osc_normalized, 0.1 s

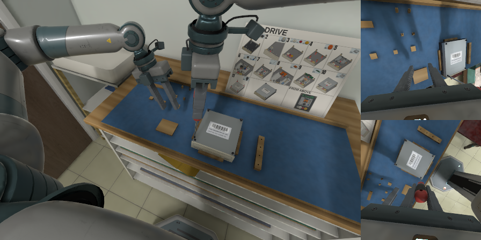R 416 105 203, -1 0 -100, -95 -32 1, 32. L 506 238 79, -1 -40 -92, -2 -92 40, 50. Camera 126 32 509, 59 25 -77, 39 -92 0

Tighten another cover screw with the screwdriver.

[-0.005, -0.002, 0.004, -0.002, 0.002, 0.349, 0.64, 0.000, 0.000, 0.000, 0.000, 0.000, 0.000, 0.22]
